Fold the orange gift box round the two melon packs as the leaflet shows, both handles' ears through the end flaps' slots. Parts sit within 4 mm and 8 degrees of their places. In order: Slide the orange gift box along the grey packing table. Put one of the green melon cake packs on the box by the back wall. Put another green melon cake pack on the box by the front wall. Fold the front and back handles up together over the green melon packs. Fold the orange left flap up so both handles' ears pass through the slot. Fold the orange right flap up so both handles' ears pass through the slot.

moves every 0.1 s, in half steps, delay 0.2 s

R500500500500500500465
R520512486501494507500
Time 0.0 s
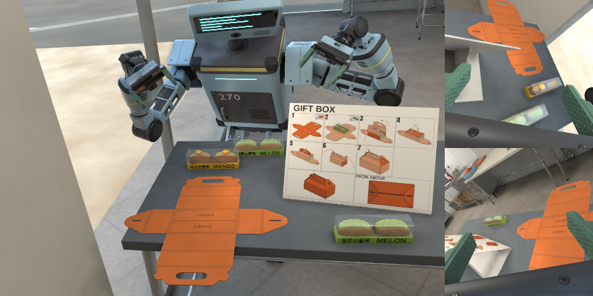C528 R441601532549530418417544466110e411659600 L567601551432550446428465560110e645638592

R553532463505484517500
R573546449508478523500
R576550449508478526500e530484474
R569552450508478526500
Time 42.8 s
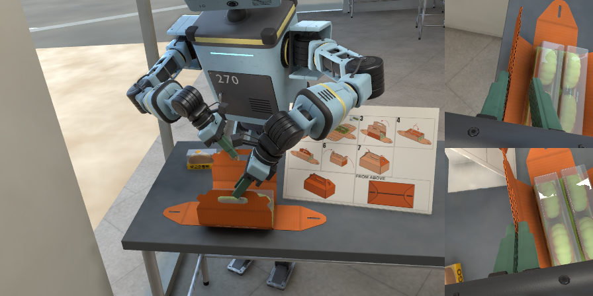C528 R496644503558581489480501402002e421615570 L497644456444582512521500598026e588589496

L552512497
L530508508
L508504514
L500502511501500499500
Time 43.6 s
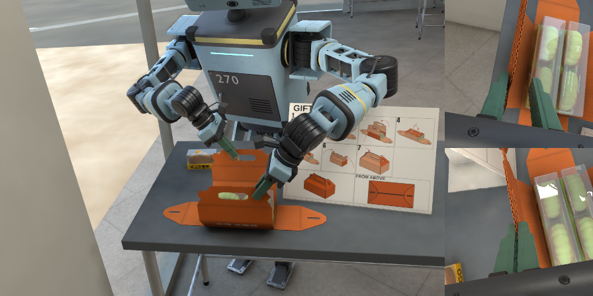C528 R496644503558581489480501402002e421615570 L509646456444582511520500598026e597590499

hold
hold
hold
R499500496 L501502504
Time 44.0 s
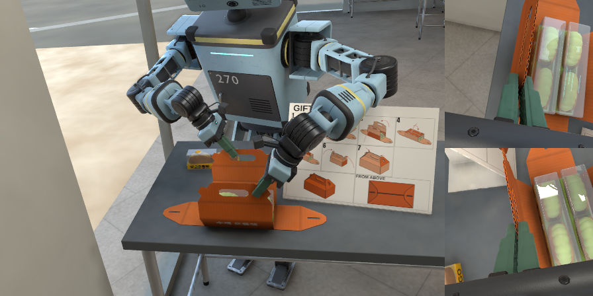C528 R496644503558581489480501402002e421615570 L508646456444582510519501598002e597590499

R496496479 L503502511
R491492456 L504502521
R488504436 L508510534
R486522428 L511520545503502500500
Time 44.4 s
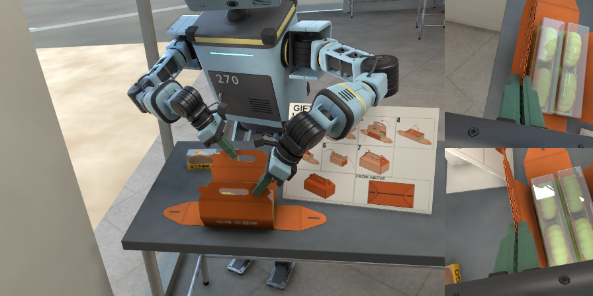C528 R495643498558581489480501402002e423613568 L508646458444582510519501598002e599589500

R488540439 L511532545
R490550452 L509540541
R493550467 L507542533e510506504
R495544480496502501500 L507540524
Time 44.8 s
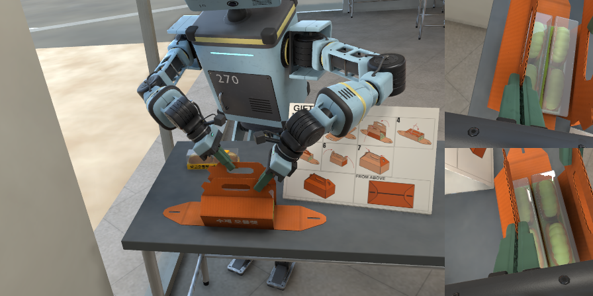C528 R493649486558581490481502402002e434610563 L510650466443582509518501598002e604591502

R497530491 L505526514
R499512496
hold
hold
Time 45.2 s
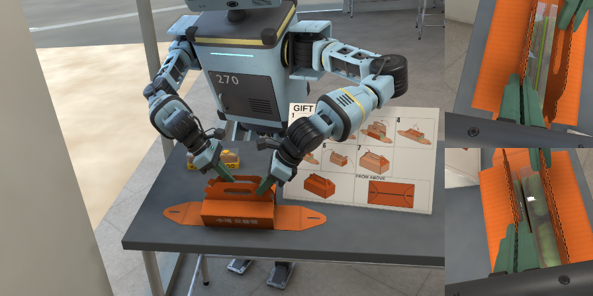C528 R492654484558581489480501402002e437612563 L511655469443582510519501598002e605591503

L501504501503502500540
hold
hold
hold
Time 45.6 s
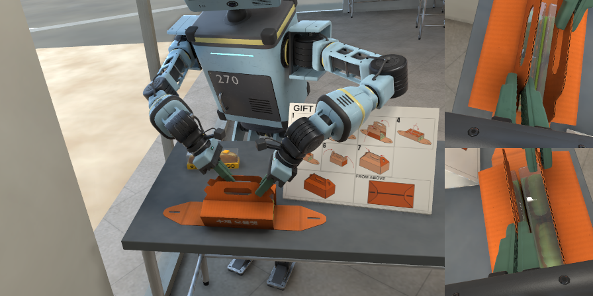C528 R492654483558581489480500402002e437612563 L511656470444582511519500598021e605591503

hold
hold
hold
R499504499 L506484503
R499504496 L513460507500498500500
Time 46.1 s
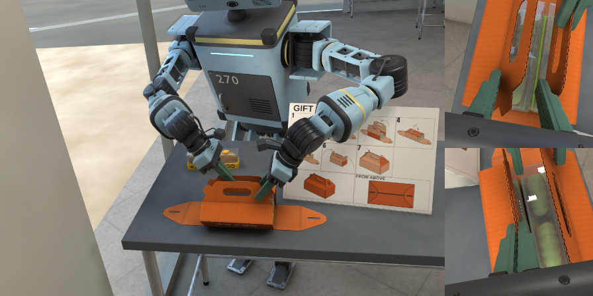C528 R492654483558581489480500402002e437612563 L511656470443582511519500598042e605591503

R499504493 L517462520
R497504491 L518486541
L512518538
R499504499 L504540518
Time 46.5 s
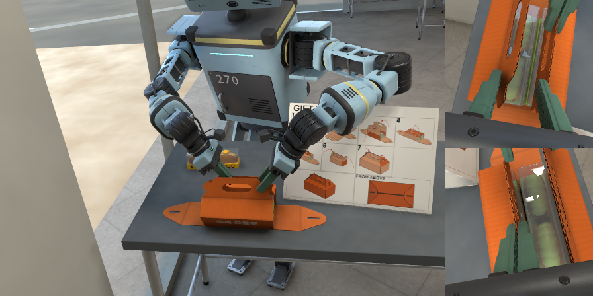C528 R492655483558581489480500402002e439612563 L514650473443582510519500598042e611589506

R500504503 L501558507
R500502506 L500566503
R500500506 L499552501
R500500503 L499526504
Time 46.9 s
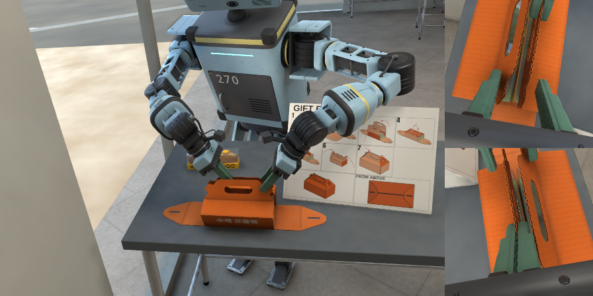C528 R492655483558581489480500402001e437612563 L515658477443582510518501598042e611593506

hold
L500514506
hold
L501508504
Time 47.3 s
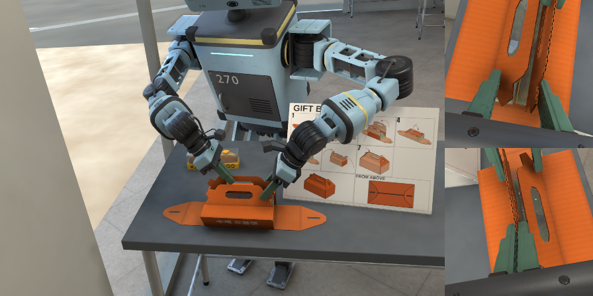C528 R493655484558581489480500402001e437613563 L514661476443581509518502598043e610594506

L501500504
L501496510507500496500
L503492517513500496500
L503500517516502496500
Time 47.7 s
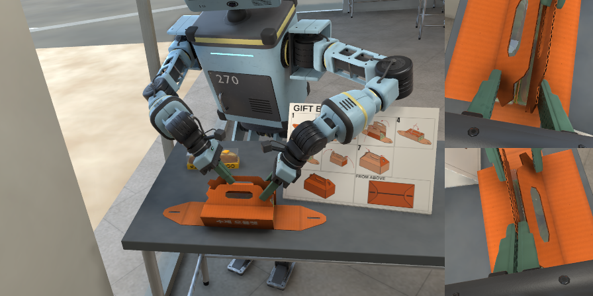C528 R493655484558581489481501402001e437613563 L514661476443582510518501598043e610593506

L501512510516502496500e486498491
L500520506514502497500
L500526503514502497500
L501528504513500496500
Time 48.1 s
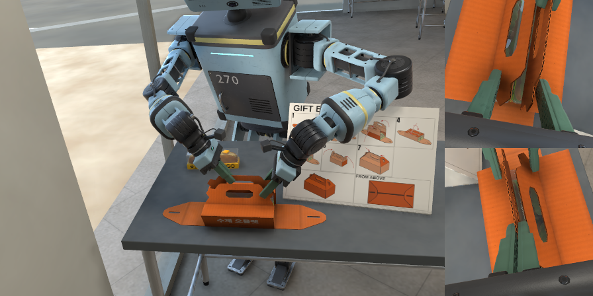C528 R493655484558581490481501402002e437613563 L515660478444581517518492598043e609593505

hold
hold
L501518510504502496500
L501506504497502497500
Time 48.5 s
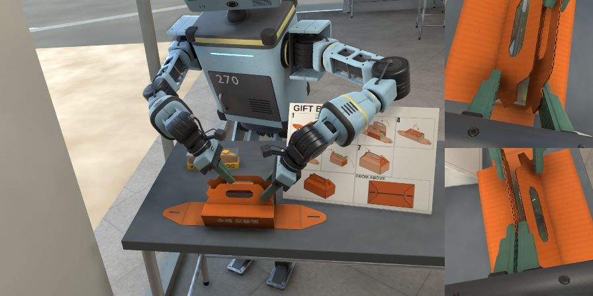C528 R493655485558581490481501402002e437613563 L514661477444581519518489598043e608594504

L500494497492502500500
L499488493487502501500
L499486496487502501500
L499492499492500500500
